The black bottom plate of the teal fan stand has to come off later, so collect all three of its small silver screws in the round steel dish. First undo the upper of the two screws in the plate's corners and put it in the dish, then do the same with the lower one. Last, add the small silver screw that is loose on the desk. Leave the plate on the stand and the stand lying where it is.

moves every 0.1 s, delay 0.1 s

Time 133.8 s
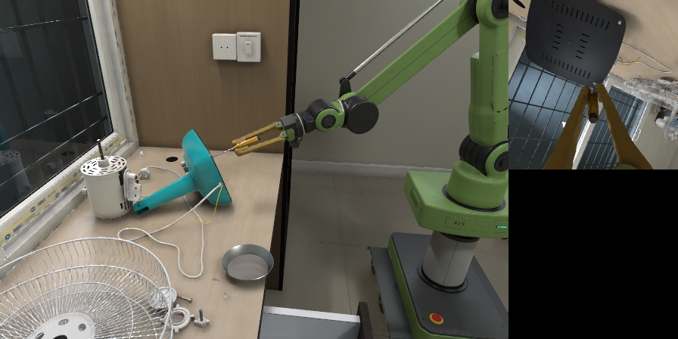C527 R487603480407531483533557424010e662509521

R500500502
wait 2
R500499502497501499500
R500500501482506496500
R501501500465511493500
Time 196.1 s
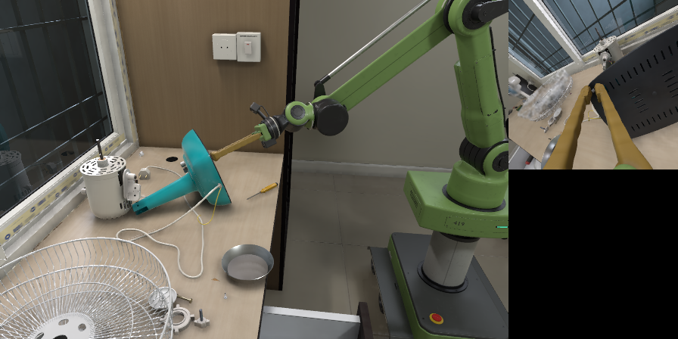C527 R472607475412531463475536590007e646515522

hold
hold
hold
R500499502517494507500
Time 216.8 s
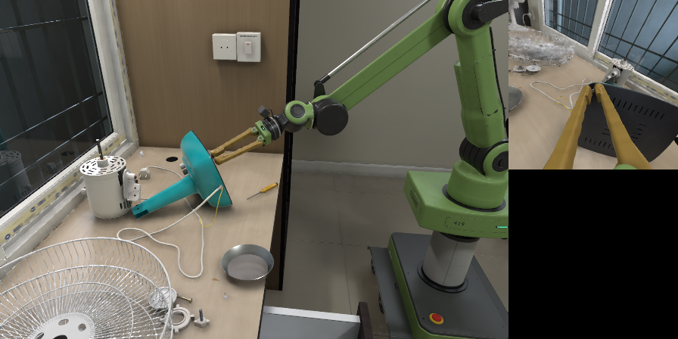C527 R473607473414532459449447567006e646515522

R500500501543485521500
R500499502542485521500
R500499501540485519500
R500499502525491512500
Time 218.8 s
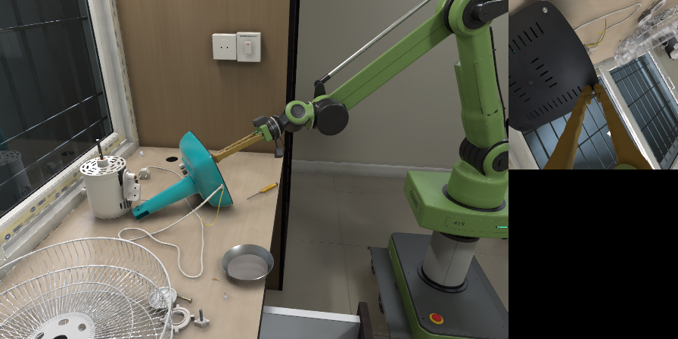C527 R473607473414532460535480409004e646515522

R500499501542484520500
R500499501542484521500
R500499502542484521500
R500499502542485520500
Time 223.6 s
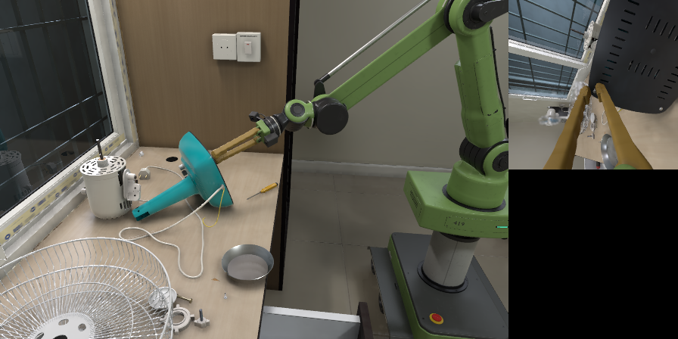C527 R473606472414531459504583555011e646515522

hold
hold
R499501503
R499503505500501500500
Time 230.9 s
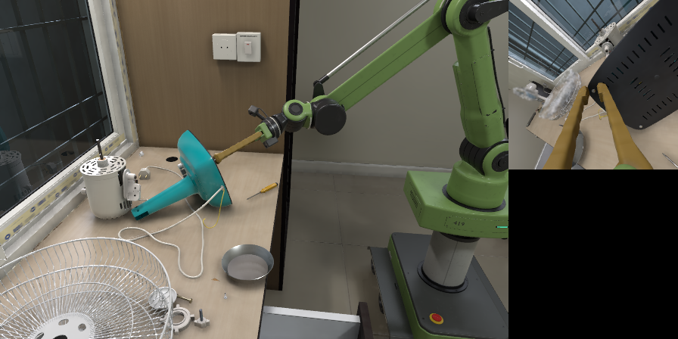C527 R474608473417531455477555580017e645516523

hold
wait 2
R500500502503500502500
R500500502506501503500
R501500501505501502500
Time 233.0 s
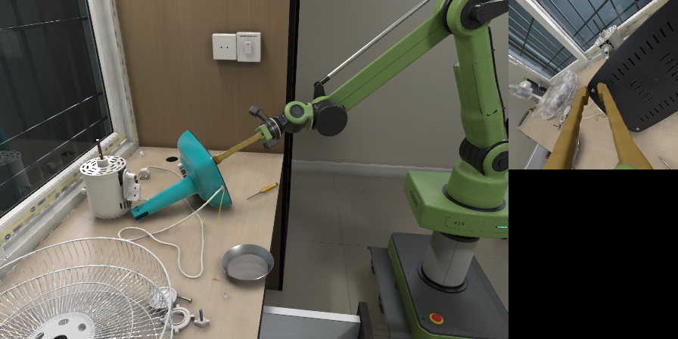C527 R473609473415532457476549584017e645516522

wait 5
R500499502500500501500
R499499502500500501490
hold
hold
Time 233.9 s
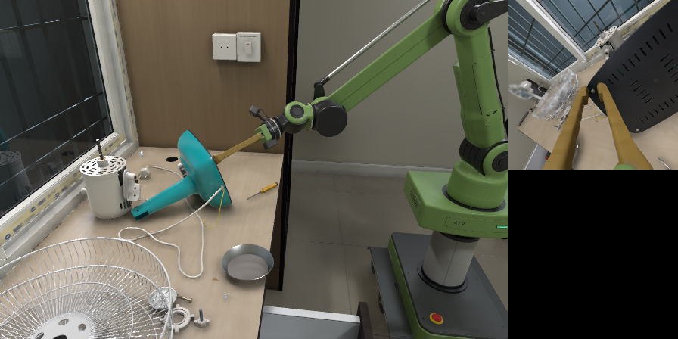C527 R473609473415531457476549584016e645516522

hold
hold
R500500502500500500497
hold
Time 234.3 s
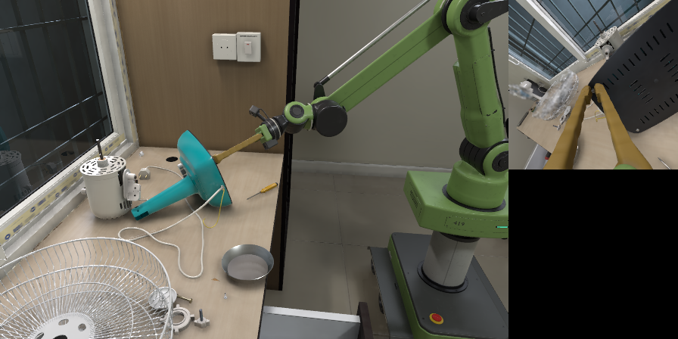C527 R473608473415531457476549584006e645516522

hold
hold
R500500502
hold
hold
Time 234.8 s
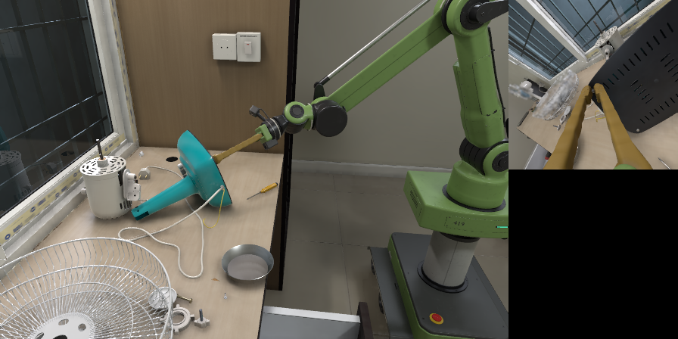C527 R473608473415531457476549584004e645516522

R500500502500500500505
hold
hold
hold
hold
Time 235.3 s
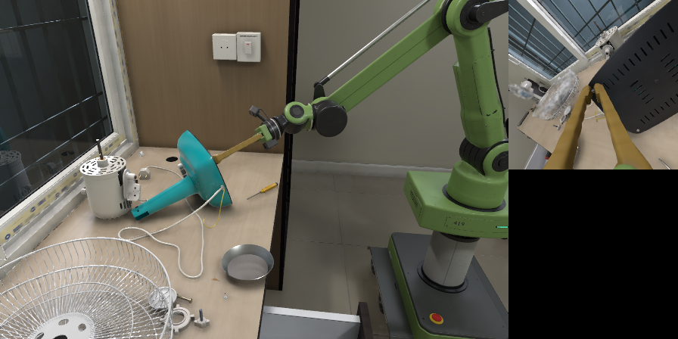C527 R473608473415531457475549584005e645516522

hold
hold
hold
hold
hold
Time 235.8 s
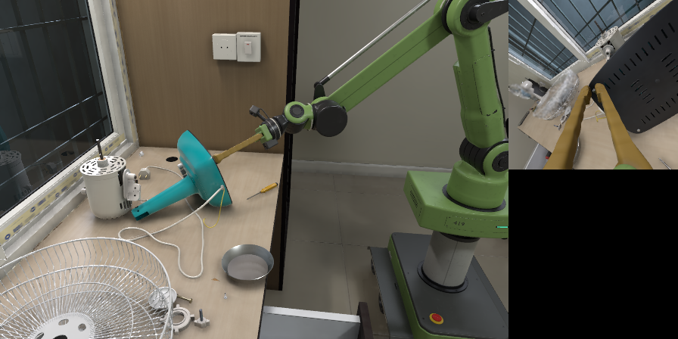C527 R473608473415530457475549583009e645516522

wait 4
R500502503500500499506
R500503502499501499500
R500503503495503497500
R500503502492503495500
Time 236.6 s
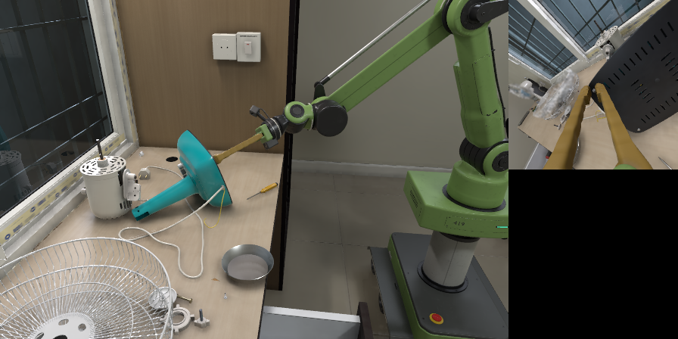C527 R474608473415531457476550583009e645516522

R499504502500500499500
R500502501509497505500
R500501501502499501500
R500500502490503495500
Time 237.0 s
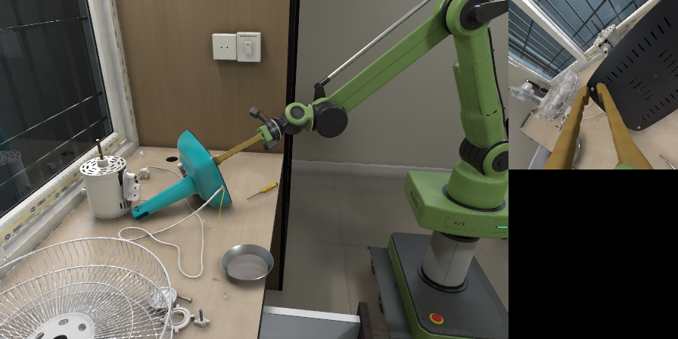C527 R474609473415531457476549584015e645516522

R499499502490504495500
hold
R500500501499500499500
R500500501
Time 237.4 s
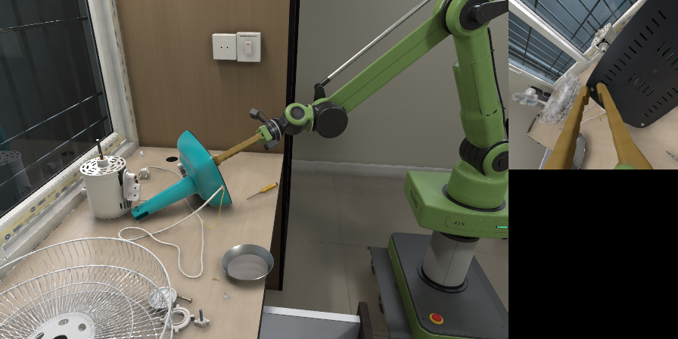C527 R474609473415531458482558579015e645516522

hold
hold
R501499502
R502498503501500501500
R501497503506498503500
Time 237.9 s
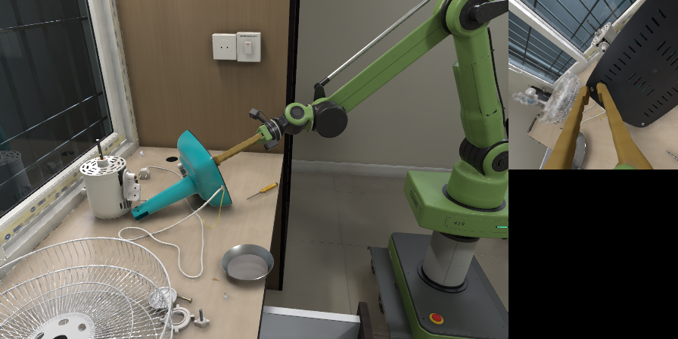C527 R474609473415531457482559579015e645516522

R499497503510496505500
R499497502508497504500
hold
hold
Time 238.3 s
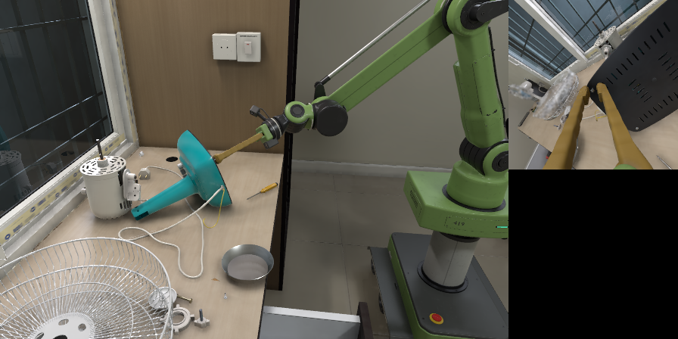C527 R474608474415531457476549584015e645516522

hold
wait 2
R500499501500500500492
hold
hold
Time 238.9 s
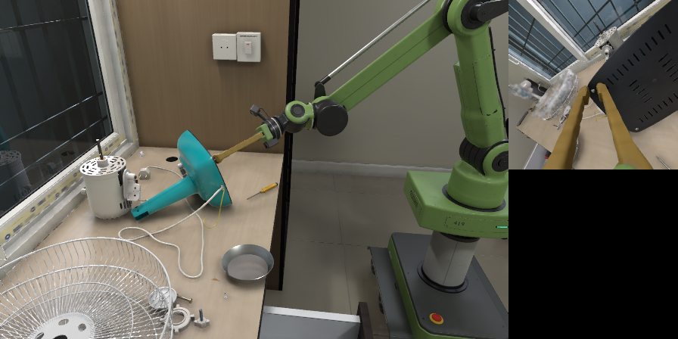C527 R474608474415531457476549584014e646516522

hold
hold
hold
R499499502516494508500
R499499502532488517500
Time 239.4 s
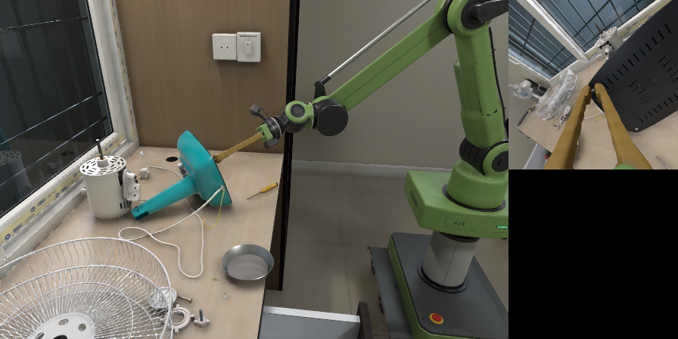C527 R474608474415531457476549584007e646515522

R499499503539485520500
R499499503540486520500
R498499503541486521500
R498499502540485521500
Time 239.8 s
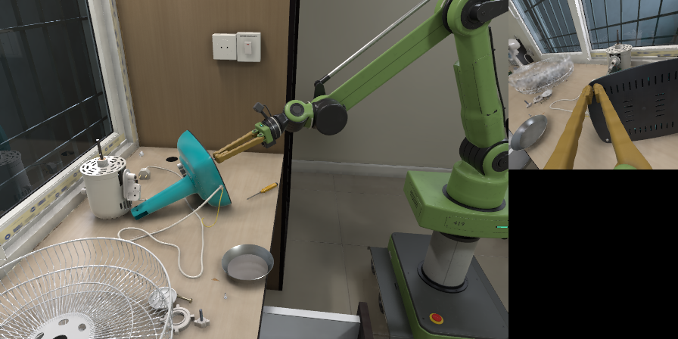C527 R474608475415531457453493588001e646515523

R498499503540485520500
R499498503540485520500
R500499502527490514500
hold
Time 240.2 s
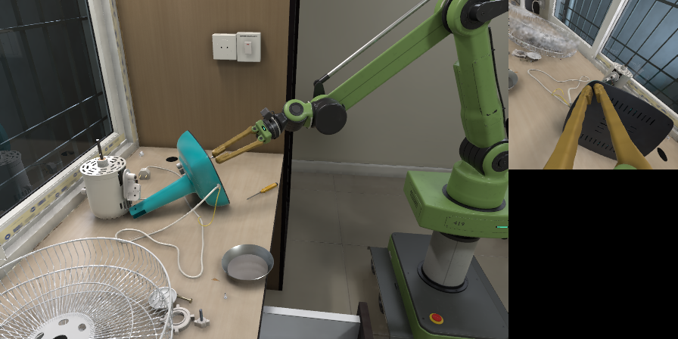C527 R473607475415531457448433554004e645516523

hold
R500499501500500500512
hold
hold
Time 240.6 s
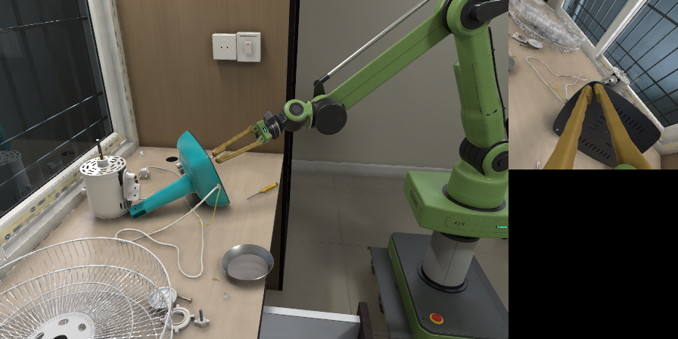C527 R473607475415531457450426545004e645516523

hold
hold
hold
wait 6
R500499502483506491500
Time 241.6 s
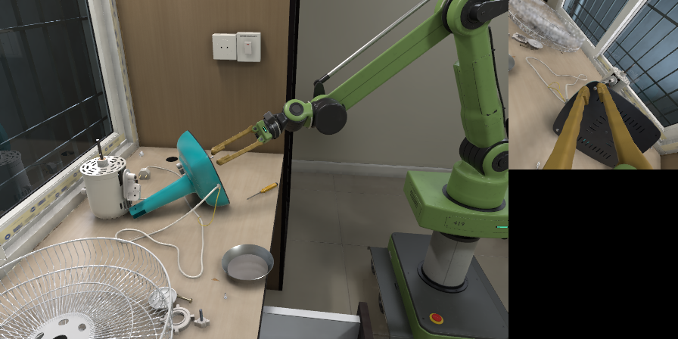C527 R473607475415531457450426546016e646515523

R499498502466512483500
R499498501459515479500
R499499501459515479500
R499498501459515479500
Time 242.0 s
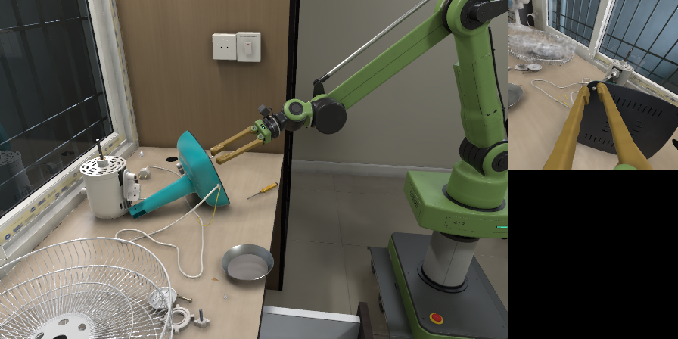C527 R473607475415531457448461575016e646515523

R499498502459515479500
R499499502459515479500
R499499502462514480500
R499499501475509487500
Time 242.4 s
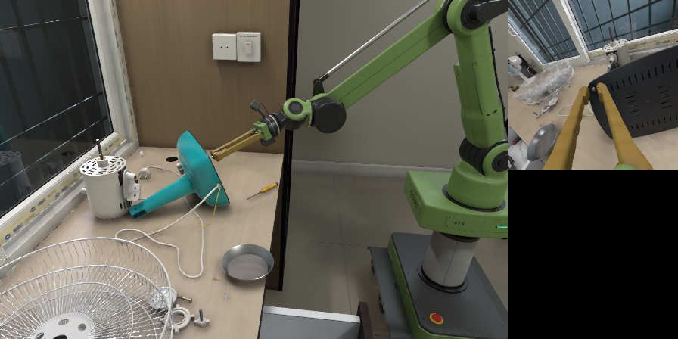C527 R472607475415531457465527590016e645516523

hold
hold
hold
hold
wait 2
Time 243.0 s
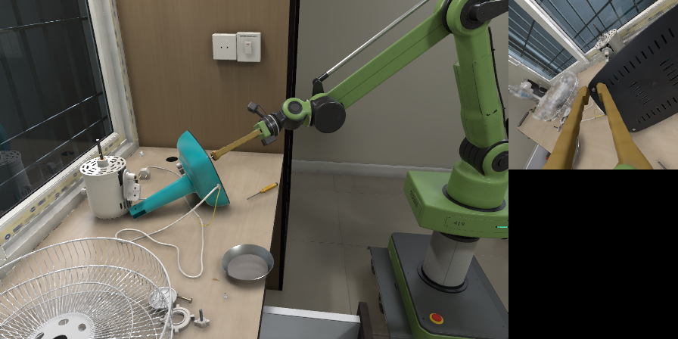C527 R472606475415531457476549584016e645516523

R499500501504501502500
R498500501508501504500
R498501500506501503500
R498501500
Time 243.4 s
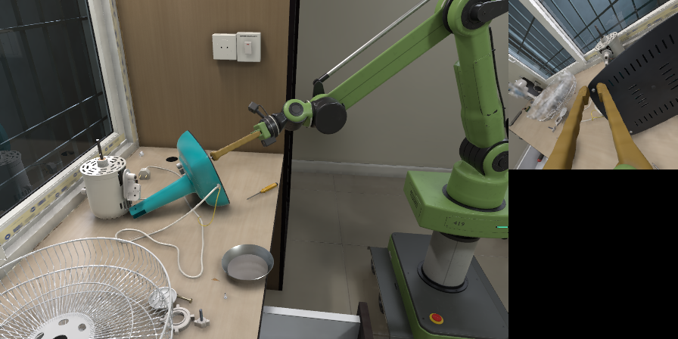C527 R472607475414531460475542587016e646516522

R498500500
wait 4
R500500502
R500500502500500500491
hold
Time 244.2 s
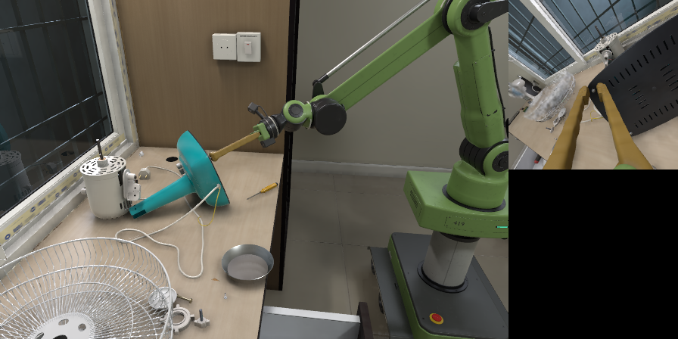C527 R471607474413531461475542587016e645516522

hold
hold
hold
hold
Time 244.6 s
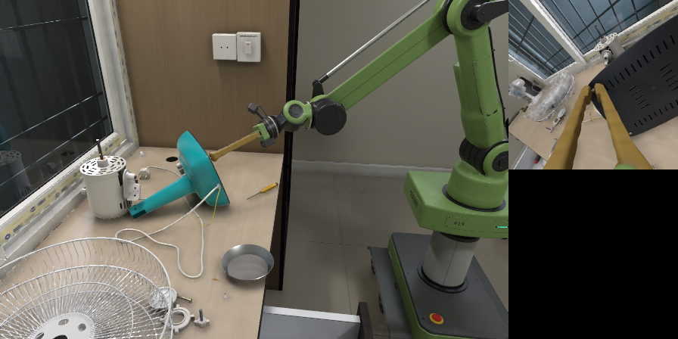C527 R471607474413531461475542588007e645516522

R500500502500500500497
hold
hold
hold
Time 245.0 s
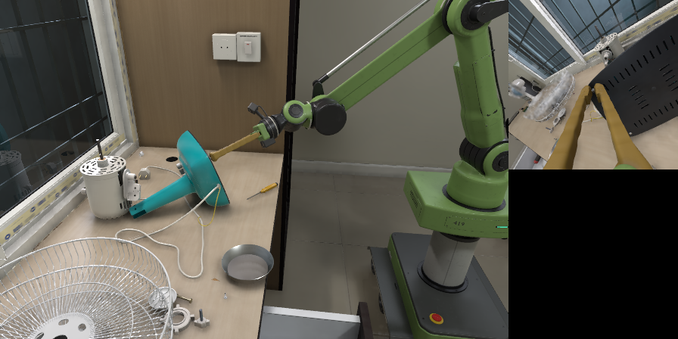C527 R471607474413531461475542588006e645516522

hold
hold
R500500502517494508500
R500500502535487516500
R500500502543485519500
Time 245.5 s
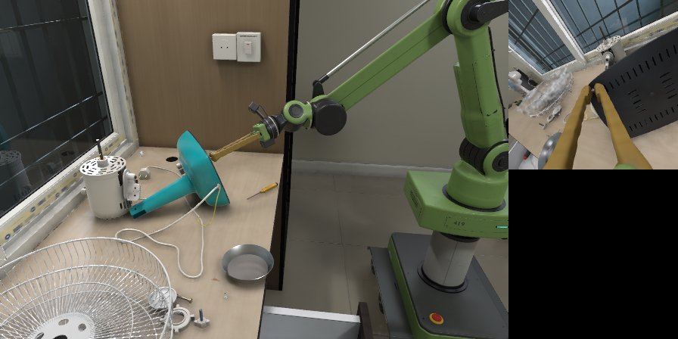C527 R471607474413531461468525591006e645516522

R500499501543485520500
R499500500543484520500
R498500501543484519500
R498500502543484519500
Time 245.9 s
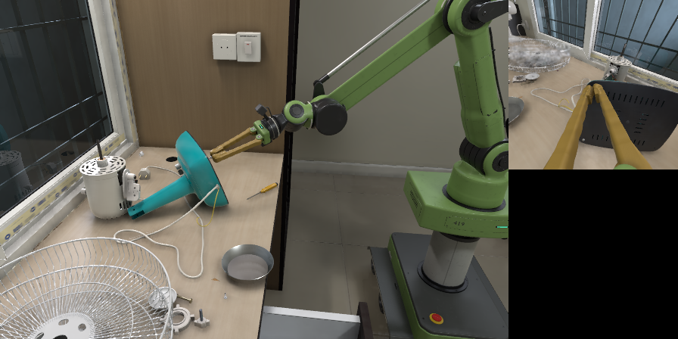C527 R472607474413531461450457575000e645516522

R498500501543485520506
R498501501538486518500
R498501501522492510500
hold
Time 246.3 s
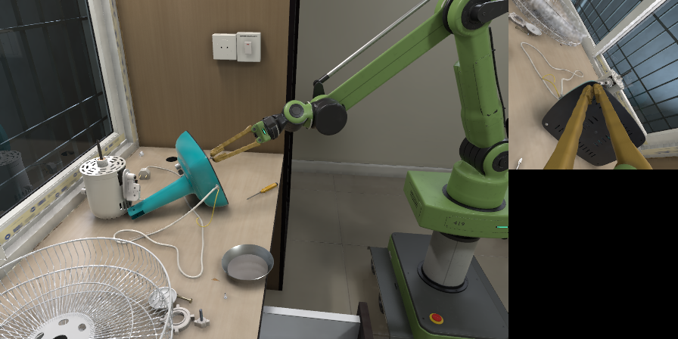C527 R471607474413531461457414527001e645516522

hold
R500499501500500500500
hold
hold
hold
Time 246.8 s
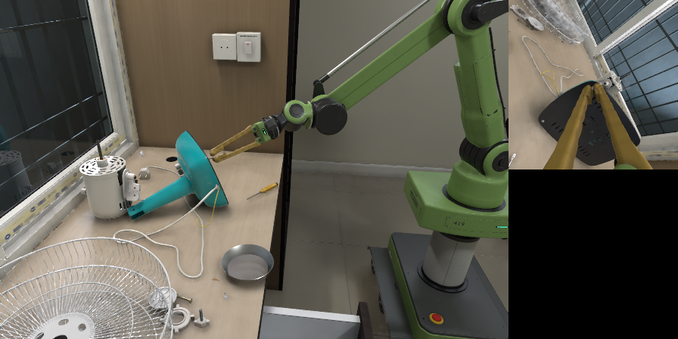C527 R471607474413531461458413525002e645516522

hold
R500500502
R500500502499500500514
hold
R500499502500500500500
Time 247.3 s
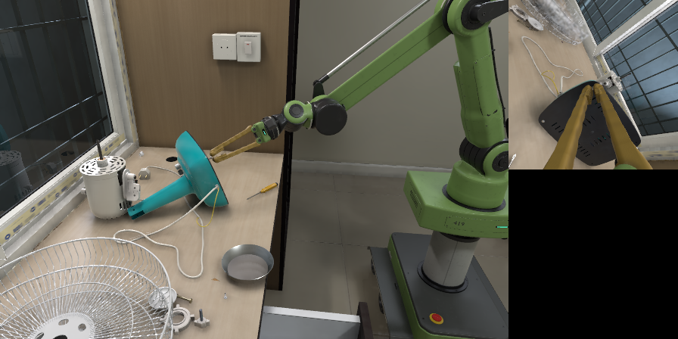C527 R471607475413531461458413525003e645516522

hold
hold
R500500501
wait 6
R500499501483506492500
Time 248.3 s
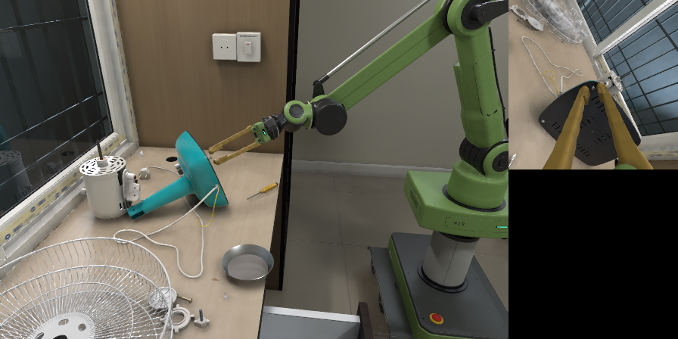C527 R471607475413531461458413525016e645516522

R499499501466512484500
R499499500459514481500
R498500500459515481500
R499499501458515481500
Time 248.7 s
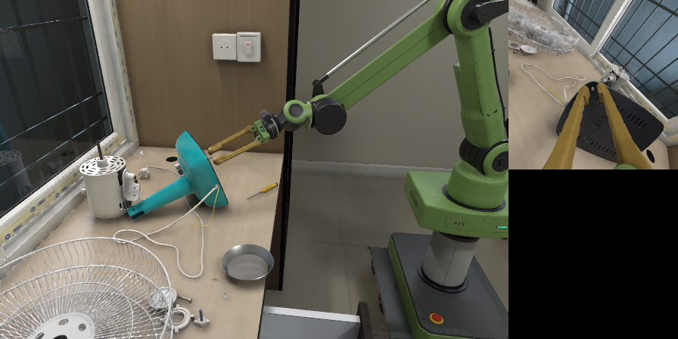C527 R471607474414531461450438561016e645516522

R500499501458515481500
R500499502457515480500
R500500501457516480500
R500500502460515482500
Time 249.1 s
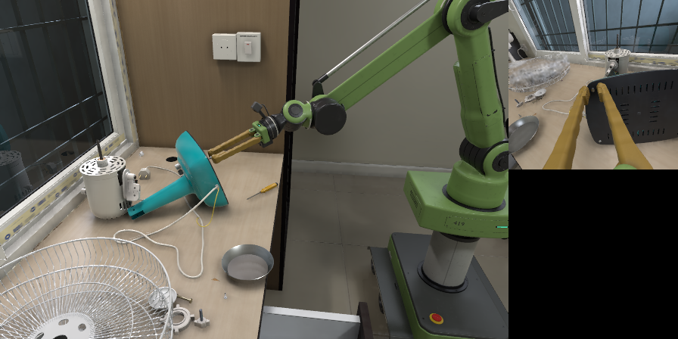C527 R471607474414531461459501591016e645516522

R500499501474509488500
R500500502
hold
hold
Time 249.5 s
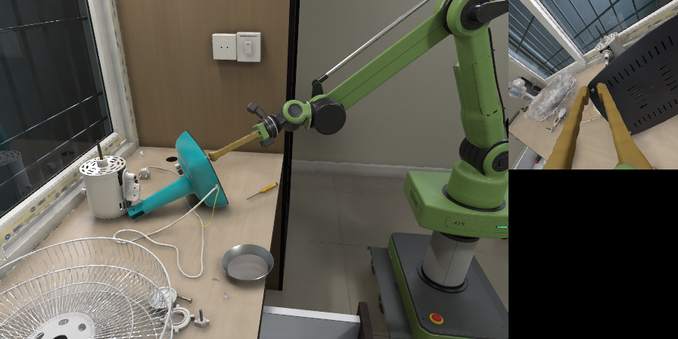C527 R471607474414531461475542587016e645516522

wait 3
R499500501
R498500500501500501500
R498500500
R498500501
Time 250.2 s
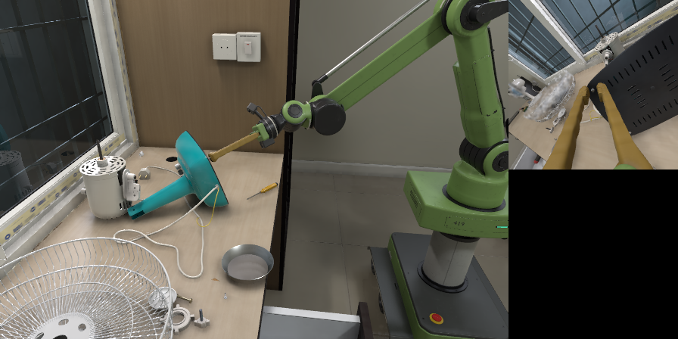C527 R470607474413531461475541588016e644516522

hold
R499500501
hold
hold
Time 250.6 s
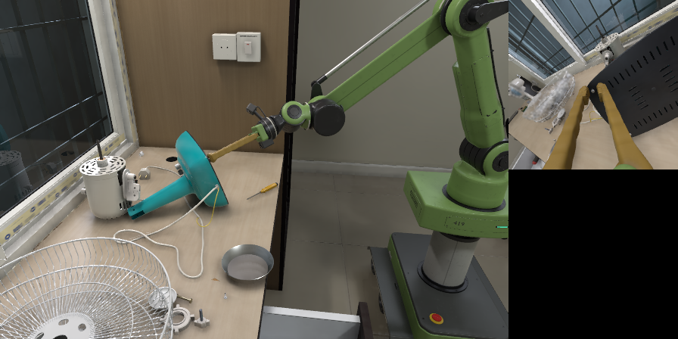C527 R470607473413531461475541588016e644516521

hold
R500499502
R500499502500500500484
hold
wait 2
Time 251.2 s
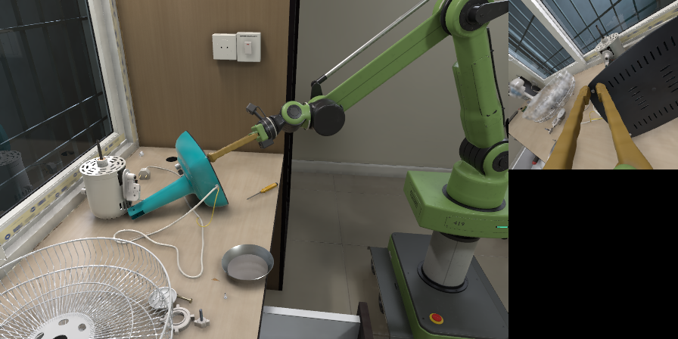C527 R470607473413531461475541588009e644516521

hold
hold
hold
hold
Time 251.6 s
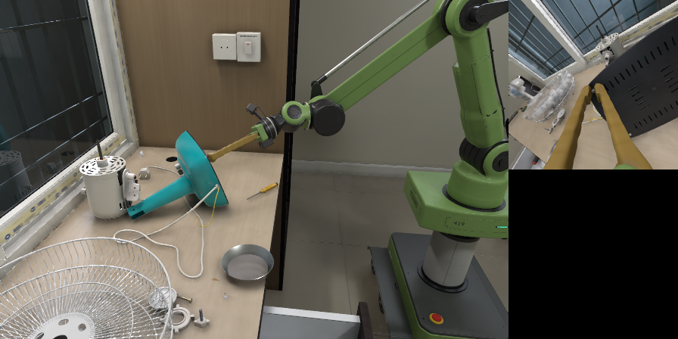C527 R470607473413531461475541588006e644516521

hold
hold
hold
hold
R500499502517494507500
